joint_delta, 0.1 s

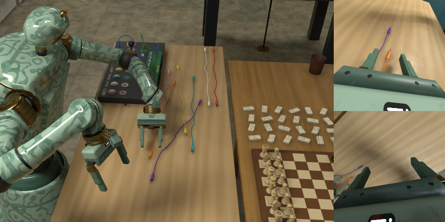R joints 134 82 -87 115 -137 128 -173, 489 -444 993, 32 -13 -94, -38 -92 -1, 110. L joints 85 23 -82 91 110 -40 154, 557 -98 800, 5 -87 -50, -100 -6 0, 57. Torso joints 155. Base. Camera 693 -1248 1840, -5 80 -60, 100 7 1

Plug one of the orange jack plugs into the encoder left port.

L499500500498501500497468 B500500500
